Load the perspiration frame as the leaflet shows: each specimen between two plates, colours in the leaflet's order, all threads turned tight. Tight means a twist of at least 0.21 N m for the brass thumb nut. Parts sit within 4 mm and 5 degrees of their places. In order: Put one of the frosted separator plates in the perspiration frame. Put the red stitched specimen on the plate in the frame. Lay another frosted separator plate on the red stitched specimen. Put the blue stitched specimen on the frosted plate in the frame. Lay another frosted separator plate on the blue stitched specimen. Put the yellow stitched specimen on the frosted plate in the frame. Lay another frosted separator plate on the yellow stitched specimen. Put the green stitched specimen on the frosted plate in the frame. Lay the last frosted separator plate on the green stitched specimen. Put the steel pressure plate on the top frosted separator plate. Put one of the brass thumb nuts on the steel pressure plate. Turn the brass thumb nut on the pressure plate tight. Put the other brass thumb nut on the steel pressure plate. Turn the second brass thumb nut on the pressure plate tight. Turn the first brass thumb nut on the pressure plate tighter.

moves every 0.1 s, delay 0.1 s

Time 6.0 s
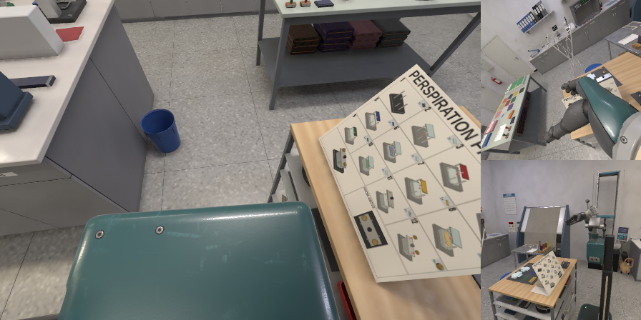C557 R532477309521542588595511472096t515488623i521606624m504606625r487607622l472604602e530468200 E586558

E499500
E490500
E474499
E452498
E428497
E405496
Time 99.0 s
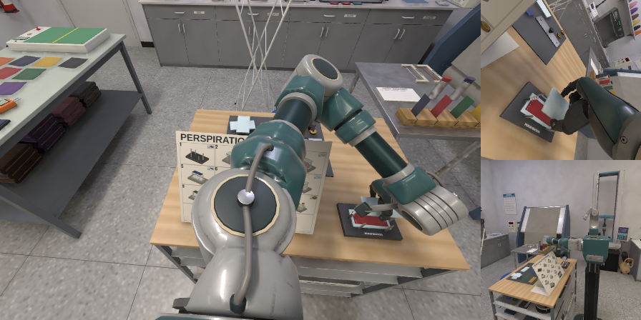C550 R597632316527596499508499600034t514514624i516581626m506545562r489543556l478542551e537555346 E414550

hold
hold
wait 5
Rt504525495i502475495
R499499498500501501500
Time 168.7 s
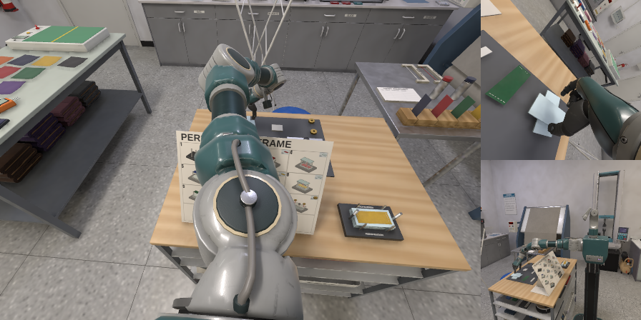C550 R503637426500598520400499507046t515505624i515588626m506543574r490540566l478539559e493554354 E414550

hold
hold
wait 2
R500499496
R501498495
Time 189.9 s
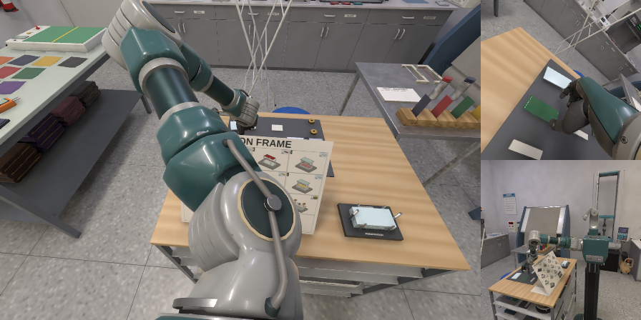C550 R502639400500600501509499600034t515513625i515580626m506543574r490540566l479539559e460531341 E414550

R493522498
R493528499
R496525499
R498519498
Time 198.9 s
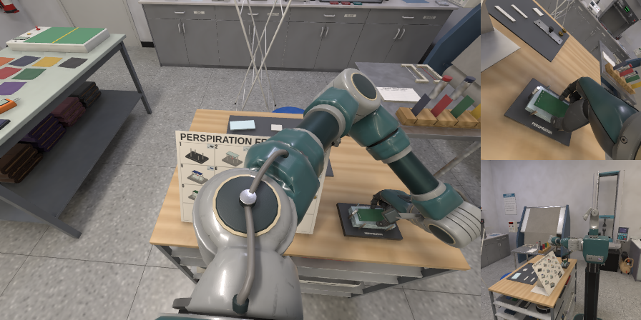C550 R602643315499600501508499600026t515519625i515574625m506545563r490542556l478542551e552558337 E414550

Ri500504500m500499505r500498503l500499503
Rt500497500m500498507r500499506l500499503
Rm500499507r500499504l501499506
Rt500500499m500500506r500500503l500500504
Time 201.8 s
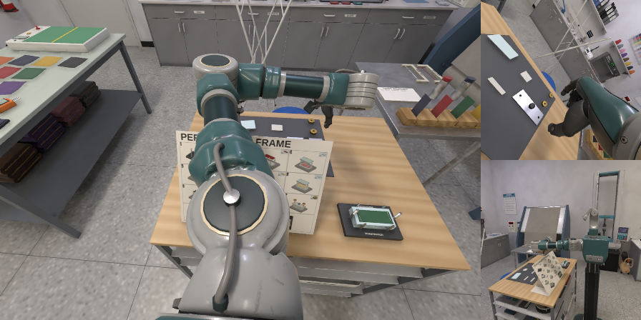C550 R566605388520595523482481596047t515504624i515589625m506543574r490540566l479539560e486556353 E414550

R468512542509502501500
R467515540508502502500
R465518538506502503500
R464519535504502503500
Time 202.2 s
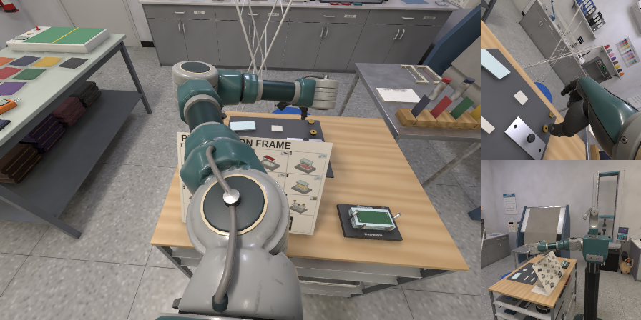C550 R553612407518593533486470594047t515504624i515589625m506543574r490540566l479539560e475559351 E414550

R462521532502502504500
R460522529500502505500
R457523526497502505500e485501494
R456523522493502505500
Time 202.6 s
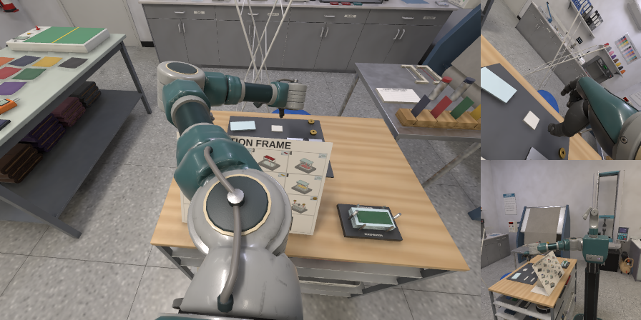C550 R537621420513593533490468594047t515504624i515589625m506543574r490540566l479539560e468558348 E414550

R455523519490501505500
R454523516489500505500
R455524513487500505500
R457523510486500505500
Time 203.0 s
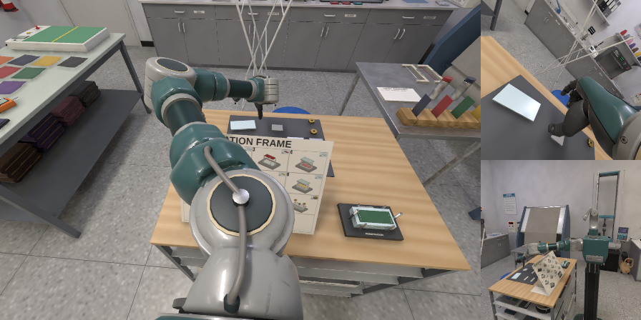C550 R515631428505599516493484599047t515504624i515589625m506543574r490540566l479539560e463554346 E414550

R464519507487500505500
R474514504490500503500
R486508501494500502500
R493504500
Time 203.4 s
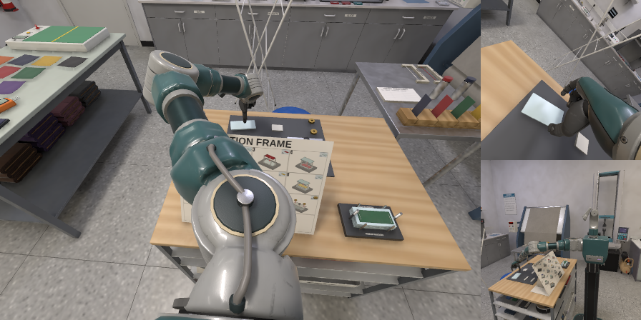C550 R503638431500600501494499600047t515504624i515589625m506543574r490540566l479539560e464553346 E414550

R498501499499499501500
R500500498
R501499498500500500500
hold
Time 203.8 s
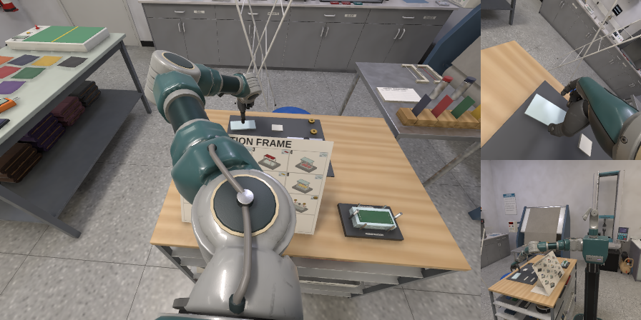C550 R502639431500600500493500600047t515504624i515589625m506543574r490540566l479539560e465553347 E414550

hold
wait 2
R502499498
R503499497
hold
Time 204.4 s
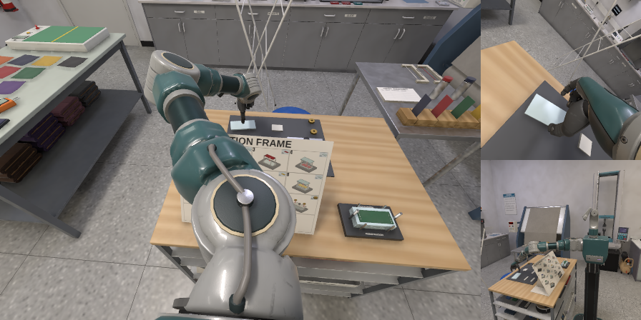C550 R502638431500600501493499600047t515504624i515589625m506543574r490540566l479539560e465553346 E414550

hold
hold
R497511498
R494523497e505515502
R495528497
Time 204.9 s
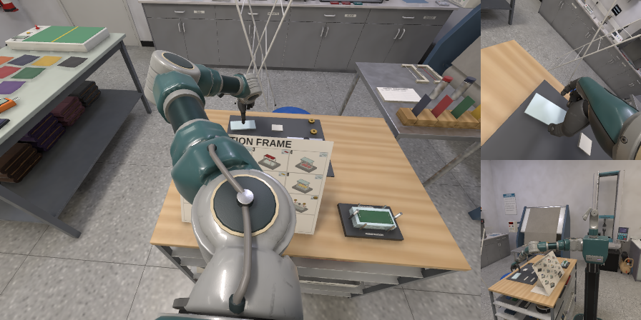C550 R501642430500600500493500600047t515504624i515589625m506543574r490540566l479539560e465555347 E414550

R497525498
R499518498
R500512498
R500505498
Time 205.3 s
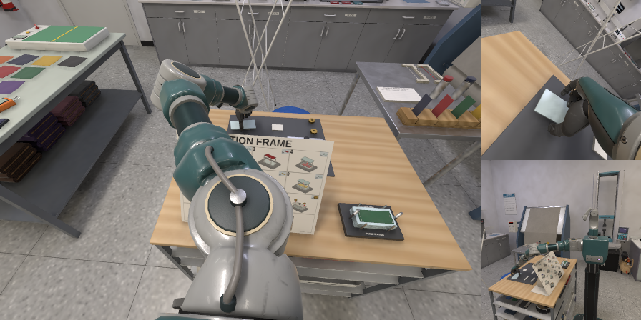C550 R500651430500600500493500600047t515504624i515589625m506543574r490540566l479539560e467558347 E414550

hold
hold
Rt500508500i500494500
Rt500513500i500488500
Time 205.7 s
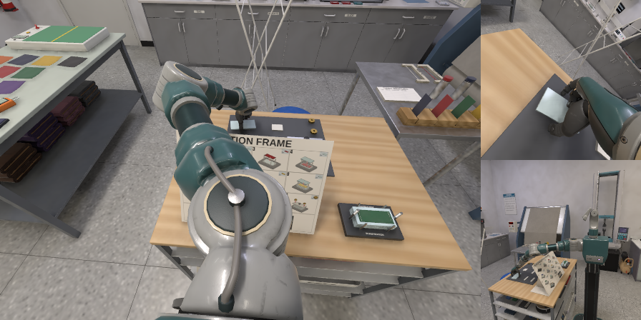C550 R500652430500600501493499600045t515506624i515588625m506543574r490540566l479539560e468559347 E414550

Rt500513500i500487500
Rt500504500i500496500m500500499
Rt501512499i501489499m500500497r500500498l500500498
Rt502522497i502479497r500500497
Rt502526496i502475496m500500497l501500497
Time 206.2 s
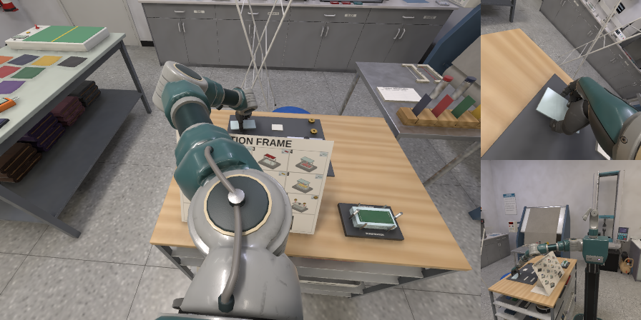C550 R500652430500600501493499600034t515513624i515581625m506543572r490540564l479539558e467559347 E414550

Rt502527495i503473495m500500497r500500497
Rm500500497r500500497l501501497
Rm500500497
Rm500500497r500500497l500500498
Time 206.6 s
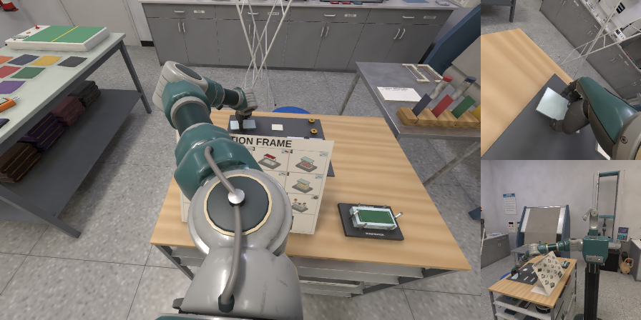C550 R500652430500600501493499600033t514514624i515581625m506543569r491540561l480540555e468559347 E414550

Rm500500497r499500497l500500498
hold
R501496498m500500497r500501498l500501498
R501489498
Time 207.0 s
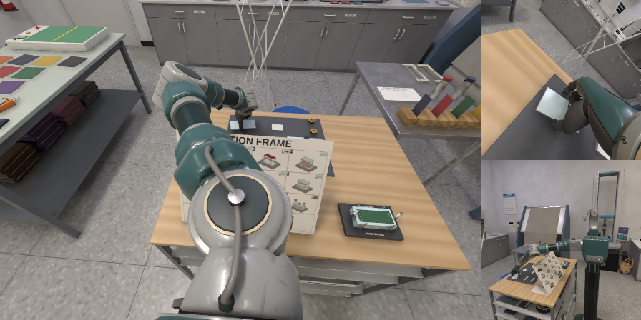C550 R500652430500600501493499600033t514514624i515581625m506543566r490540558l479540553e467559347 E414550

R501478498
R503468496501500500500m500501499r499501499l500501499
R511462491504501499500
R522461483507502498500
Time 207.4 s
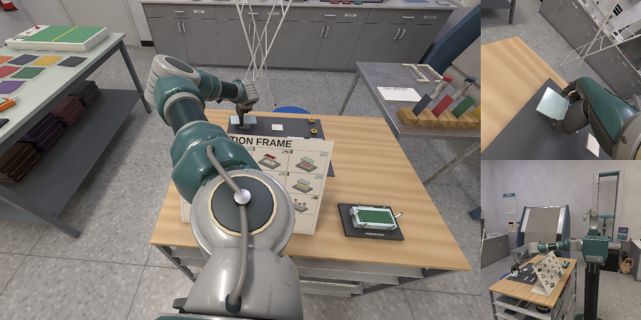C550 R502640429500600503494497600034t514514624i516581625m506544563r490541557l479541552e463553345 E414550

R530462478509503497500m500501499r500501499
R534464475509503497500
R535466474509502496500e491501495
R536468474509502496500
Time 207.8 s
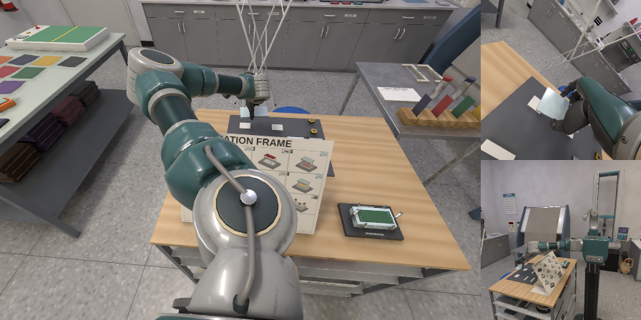C550 R515625420505599516497484599034t514514624i516581625m506545562r490542556l478541551e456550342 E414550

R537470473508502497500
R538471472508502497500
R538472471507502497500
R538474470506502497500
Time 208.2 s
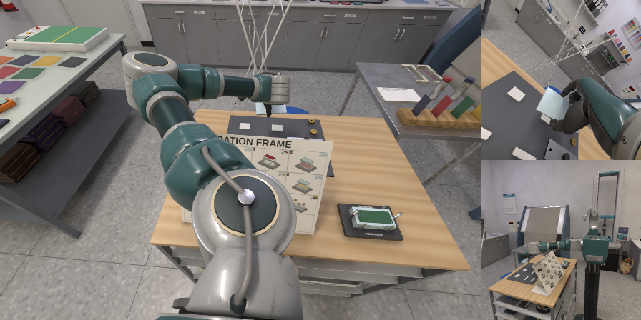C550 R528614410510596526499474597034t514514624i516581625m506545562r490542556l478541551e456551342 E414550

R539477469504502497500
R539479468503502497500e519505511
R540482467502502498500t503527494r500501499
R540484466501502498500
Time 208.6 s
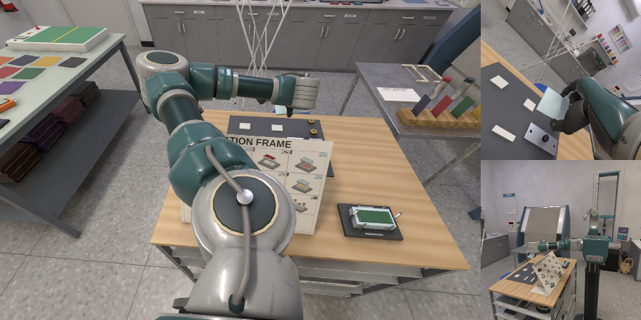C550 R544605398516594531500468595034t514514624i516581625m506545562r490542556l478541551e461551345 E414550

R539488464500501498500
R538491462499501498500
R537495461498501499500
R536499460496501500500
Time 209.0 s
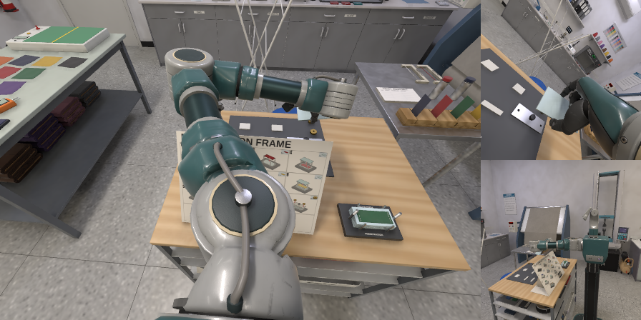C550 R562601381519593530501469595034t515514624i516581625m506545562r490543556l478541551e478552352 E414550

R535503459495501501500
R533506457495501501500
R531509457495501502500
R528513456495501502500
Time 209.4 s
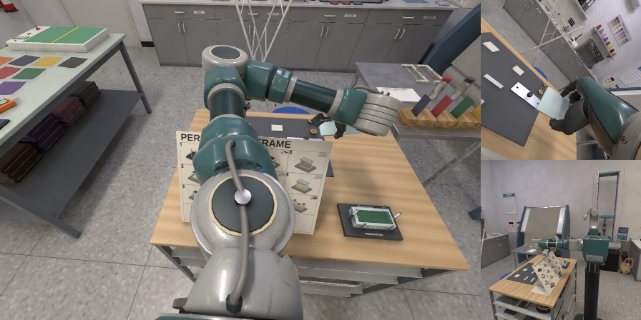C550 R576603364518596524503475597034t515514624i516581625m506545562r490543556l478541551e496552355 E414550

R526516456494501503500
R524519456494501504500
R523521457494501505500
R521522457494501505500
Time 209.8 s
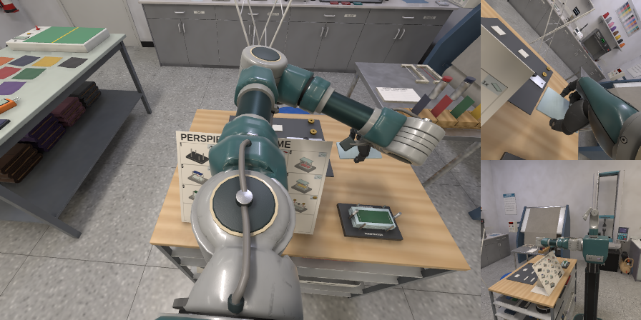C550 R586611345512598516506483598034t515514624i516581625m506545562r490543556l478541551e516553353 E414550

R519523456493501504500
R518525456493501505500
R517526458494501505500
R516527460494501505500
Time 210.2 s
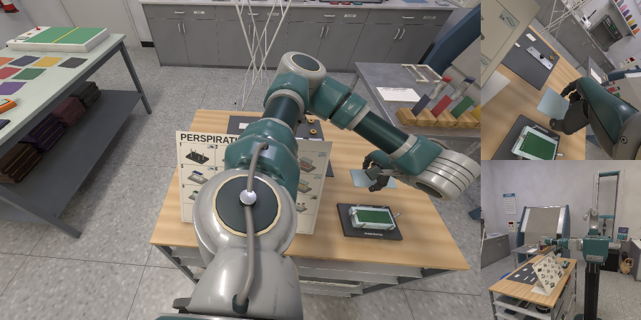C550 R593621329506600508507492599034t515514624i516581625m506545562r490543556l478541551e529555349 E414550

R512525465495501504500e532504484
R508520474496501503500e523505487
R505512483498500502500e514503492
R501507492498500501500e506503496
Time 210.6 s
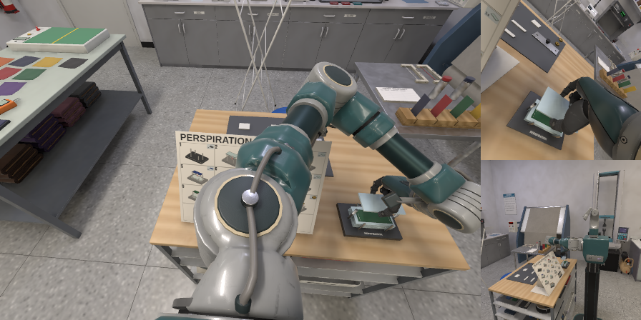C550 R598630317500600502509498600034t515514624i516581625m506545562r490543556l478541551e543557343 E414550

R500503496
hold
hold
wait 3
R498499500
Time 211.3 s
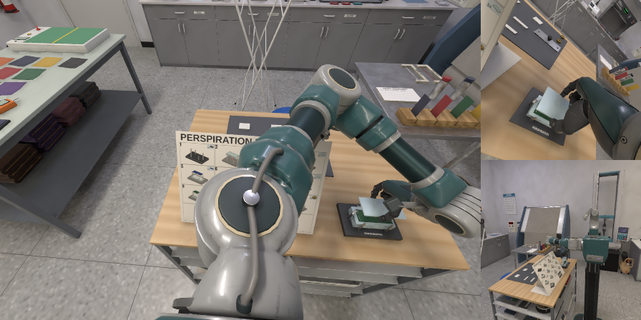C550 R598632315500600500509500600034t515514624i516581625m506545562r490543556l478541551e545558342 E414550

hold
hold
hold
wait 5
R500500499501500503500
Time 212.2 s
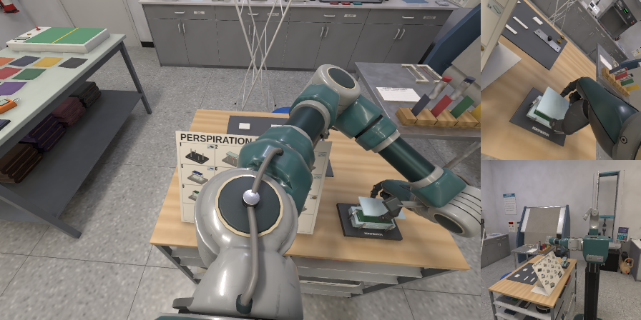C550 R598632316500600500509500600034t515514624i516581625m506545562r490543556l478541551e545558342 E414550

R501500499502500507500
R503500498502500509500
R503501498502500509500
R501505498501500506500
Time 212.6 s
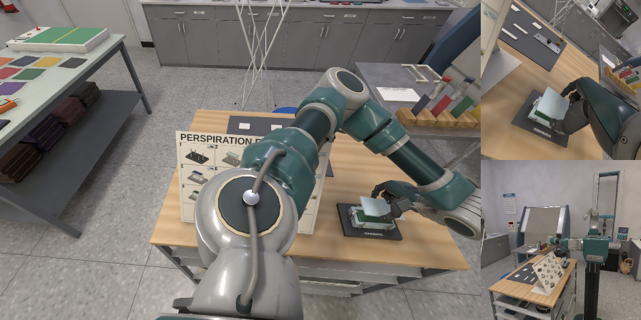C550 R599632315490599502509498600034t515514624i516581625m506545562r490543556l478541551e548558339 E414550

R499509499
R498512499500500501500
R499513499
R499514499
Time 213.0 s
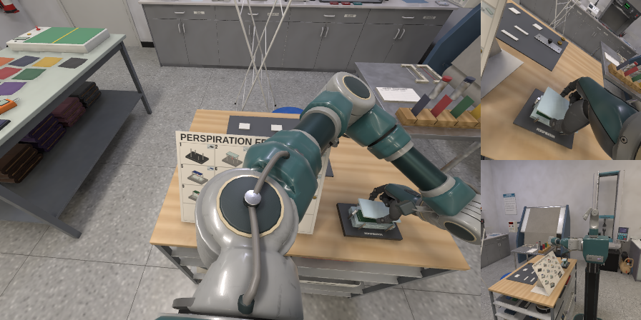C550 R599637315485599503509498600034t515514624i516581625m506545562r490543556l478541551e551560337 E414550

R499513499
R500511499
R500509499
R500509499
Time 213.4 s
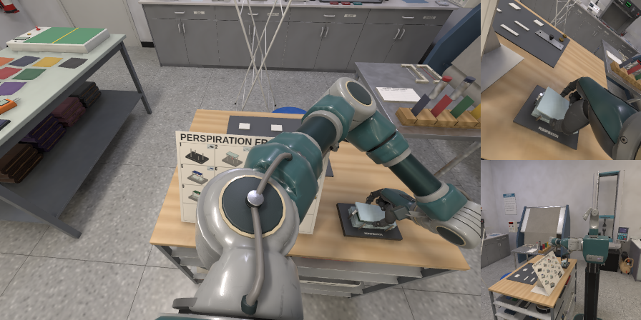C550 R599642315485599503509498600034t515514624i516581625m506545562r490543556l478541551e552562336 E414550

R499508499t501520497i502479497
R499505499t500507500i500493500
Rt500499500i500501500
Rt500499500i500501500
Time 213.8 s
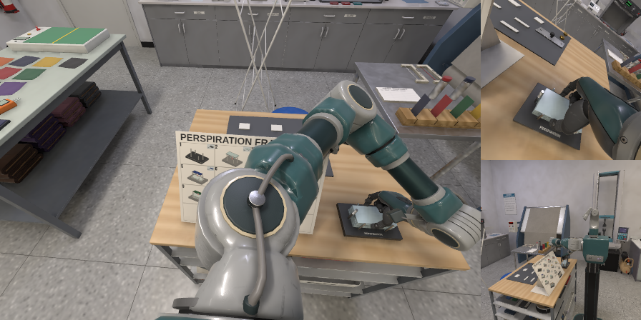C550 R599645315486599503509498600036t515513624i515583626m506545562r490543556l478541551e553563335 E414550

Rt500499500i500502500
Rt500498500i500502500
Rt500493500i500505500m500499502r500499501l500499501
Rt500494500m500499506r500499502l500499504
Rt500497500i500501500r500498506l500499503
Rm500500506r500499504l501499506
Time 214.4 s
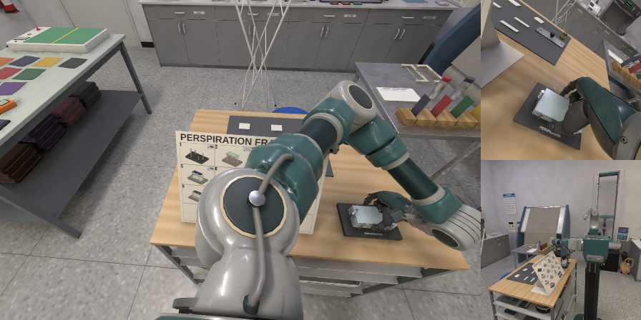C550 R599645315486599503509498600045t515506624i515588626m506544566r490542557l478540553e553563335 E414550

R499498499m500500506
R499489499r500500502l501499504
R500479499500500499500m500500504l500500502
R504475499499500495500r500500502
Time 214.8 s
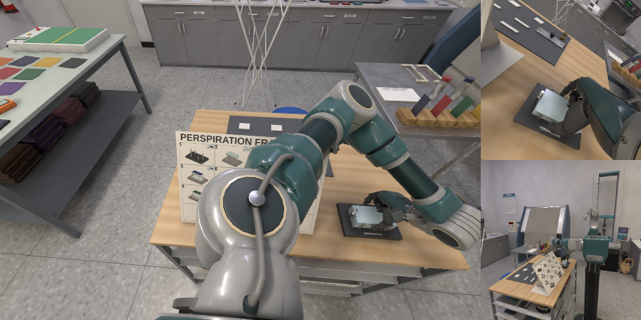C550 R599642315486599503509498600043t515507624i515586626m506544573r490541562l479539558e552562336 E414550

R507477499499500491500r500500502l500500501
R509482499499500490500r500500502
R507487499499500492500r500500502
R504493499r500500502
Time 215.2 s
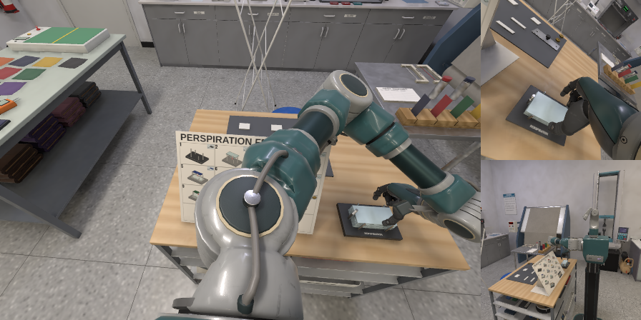C550 R603634315497600501509499600043t515507624i515586626m506544574r490541564l478539560e549559339 E414550

hold
hold
hold
hold
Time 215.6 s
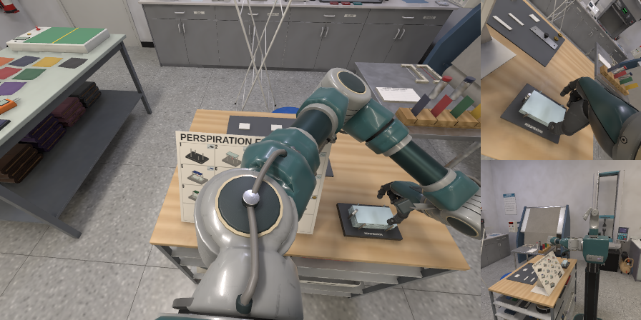C550 R603633315499600501509499600043t515507624i515586626m506544574r490541566l479539560e549558339 E414550

hold
hold
R499500499
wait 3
Ri500501500m500500501
Rt500496500i501506500m499500511
Rt500489500i505513500m498514534
Rt500483499i506514500m499537547
Rt500485498i506513498m501558538
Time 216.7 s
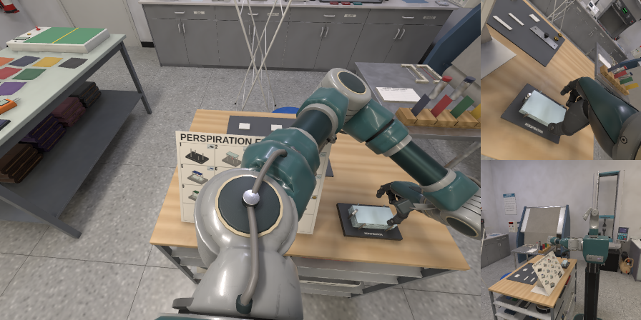C550 R603633315499600501509499600057t515500625i518596626m505548598r490541566l479539560e549558339 E414550

Ri504507498m502544517
Rm501526502
Rm500512499
hold
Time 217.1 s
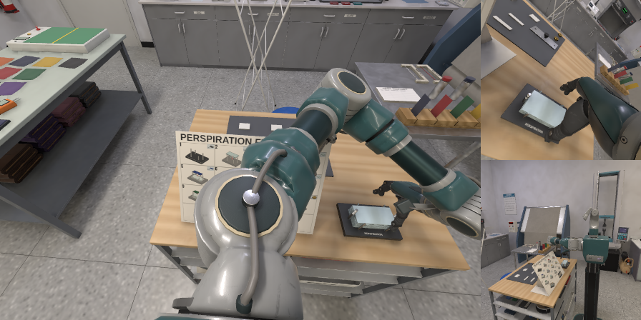C550 R603633315499600501509499600096t515488623i523602626m506599625r490541566l479539560e549558339 E414550

hold
hold
hold
R495491505502500497500t500511502i501498500m500495500
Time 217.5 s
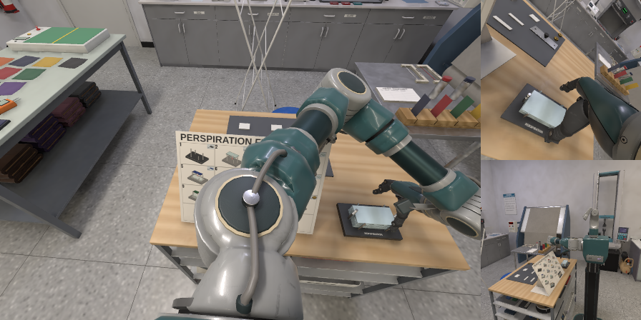C550 R603633315499600501509499600096t515488623i523602626m506606625r490541566l479539560e549558339 E414550

R490482513504501494500t500516502i501492500m500489500
R485475523507501490500t500517501i500492499m500487500
R481474531509501488500t500512500m500488500
R479473536510501487500t500511500i500493499m500488500
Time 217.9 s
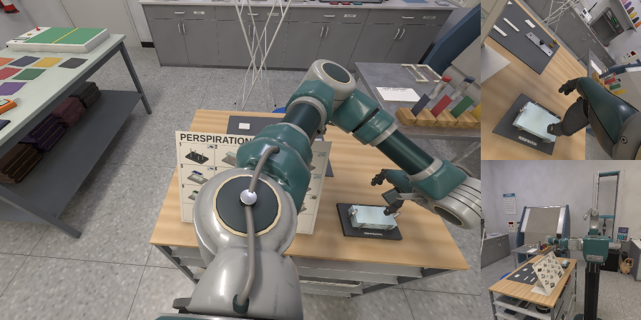C550 R600625322510599508509491599074t515504625i524592626m506595625r490541566l479539560e542556343 E414550

R479473538510501488500t500509500i500489500m500488500
R479472538509500490500t500508500i500487500m500488500
R480472538508500492500t500504500i500488500m500489500
R482472539507500495500t500503500i500495500m500495500
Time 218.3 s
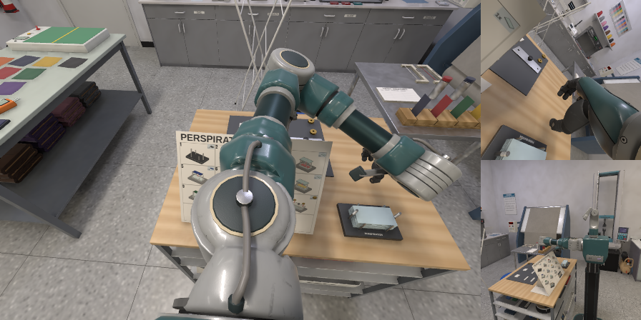C550 R592614339526595520508477597051t515515624i523581625m506580625r490541566l479539560e524554351 E414550

R483473540505500499500t500502500i500495500m500496500
R484477543502499503500t500503500
R484484546499499505500i500498500
R485495548496499507500t501511498i500494499m500494499r500500498l500500498
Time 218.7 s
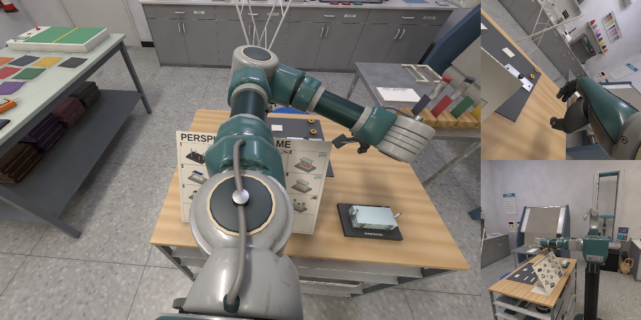C550 R585603359524594524508473596042t515518624i523574625m506575625r490541566l479539560e503553355 E414550

R485505548495499509500t500502500i500499500m500499500r500499500l501500500
R487516546494499509500t500499500i500501500m500501500r500500501
R488524543493499508500l500500501
R489530540493499507500
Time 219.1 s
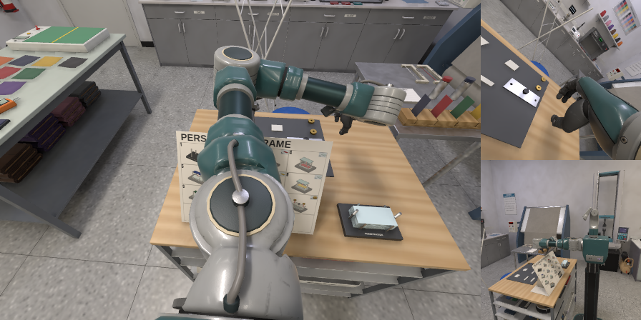C550 R580609379512598516509483598039t515520624i523574625m506574625r490540566l479539560e497553355 E414550

R489533537493500506500
R490536535493500505500
R491537533494500504500
R492539530495500503500
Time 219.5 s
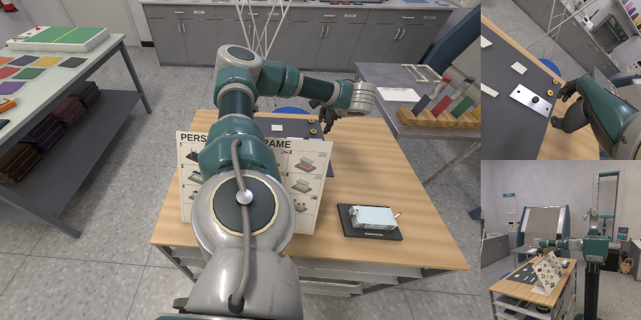C550 R575624394503600505509494599040t515519624i523574625m506574625r490541566l478539560e499553354 E414550

R492538526495500503500
R494532517496500502500
R497523509
R498514503500500500500
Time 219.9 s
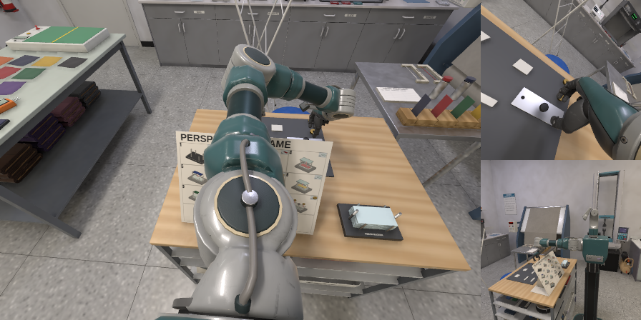C550 R573638402500600499509501600041t515519624i523574625m506575625r490541566l478539560e505553354 E414550

R499507500
R499502499
hold
hold
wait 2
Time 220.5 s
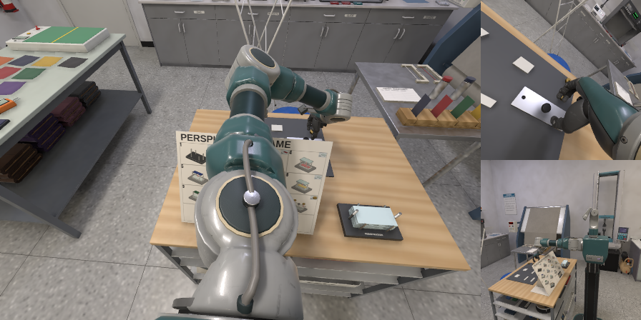C550 R573640403500600500509500600041t515519624i523574625m506575625r490541566l478539560e506554354 E414550

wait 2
R493507499
R488515499
R489519499
R494519499500500499500
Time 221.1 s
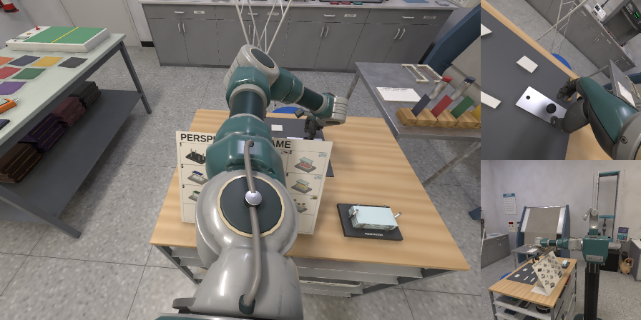C550 R570644403499600500509500600041t515519624i523574625m506575625r490541566l478539560e506554354 E414550

R498516499
R500511499
R500505498
R499501498
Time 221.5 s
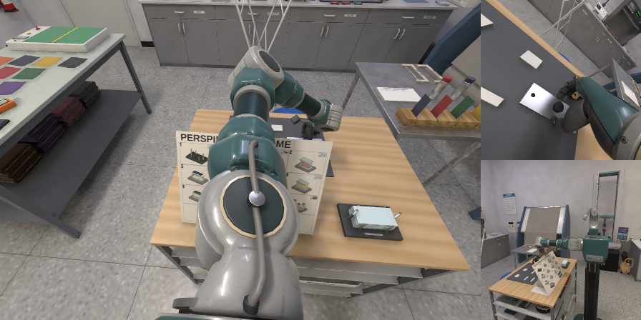C550 R569650403500600500509500600041t515519624i523574625m506575625r490541566l478539560e508554354 E414550

hold
Rt500503500i500498500m500498500
Rt500505500i500496500m500496500
Rt500505500i500496500m500496500
Rt500504500i500496500m500496500
